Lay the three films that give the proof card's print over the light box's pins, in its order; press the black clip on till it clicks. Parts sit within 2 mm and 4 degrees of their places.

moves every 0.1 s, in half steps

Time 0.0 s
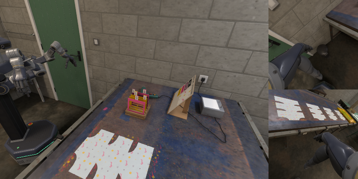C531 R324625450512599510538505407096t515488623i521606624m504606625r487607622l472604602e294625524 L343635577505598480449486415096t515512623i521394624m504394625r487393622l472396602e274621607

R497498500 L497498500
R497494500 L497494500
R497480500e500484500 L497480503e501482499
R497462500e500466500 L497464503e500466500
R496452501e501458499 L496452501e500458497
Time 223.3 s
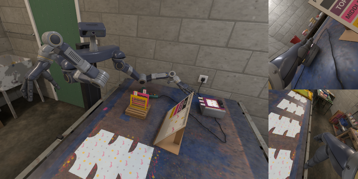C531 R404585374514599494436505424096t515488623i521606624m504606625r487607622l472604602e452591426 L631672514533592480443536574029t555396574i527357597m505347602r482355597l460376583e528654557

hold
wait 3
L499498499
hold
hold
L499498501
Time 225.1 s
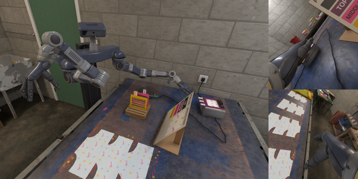C531 R404585374514599494436505424096t515488623i521606624m504606625r487607622l472604602e452591426 L631672514532592480443536574029t555396574i527357597m505347602r482355597l460376583e530642572

Le507458526
Le507456523
Le510454518
Le509456513
Le508458509
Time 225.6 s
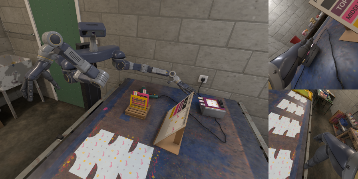C531 R404585374514599494436505424096t515488623i521606624m504606625r487607622l472604602e452591426 L631672514532592480443536574029t555396574i527357597m505347602r482355597l460376584e532630578

Le508456506
Le510456502
Le511456498
L496498498e512460495
Le506464495
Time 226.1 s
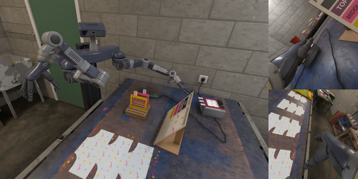C531 R404585374514599494436505423096t515488623i521606624m504606625r487607622l472604602e452591426 L631672514532592480443536574029t555396574i527357597m505347602r482355597l460376584e534618579

Le506464492
Le511466488
Le508468488
hold
L499496501
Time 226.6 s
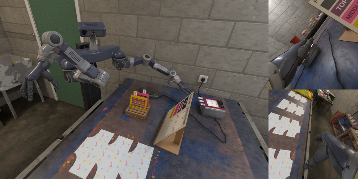C531 R404585374514599494436505424096t515488623i521606624m504606625r487607622l472604602e452591426 L631671514533592480443536574029t555396574i527357597m505347602r482355597l460376583e536609578

hold
hold
L471490488492494499500
L443484475483490502500
L421478468477486501500
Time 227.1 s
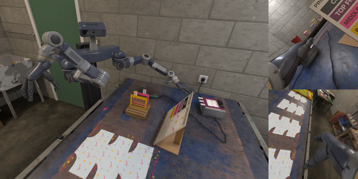C531 R404585374514599494436504424096t515488623i521606624m504606625r487607622l472604602e452591426 L626670511533591475440540569029t555396574i527357597m505347602r482355597l460376583e533608582

L408474459474484501500
L404472455470482502500
R497500500 L404472452471482504500
L405472450473482505500
L405470450474484510500
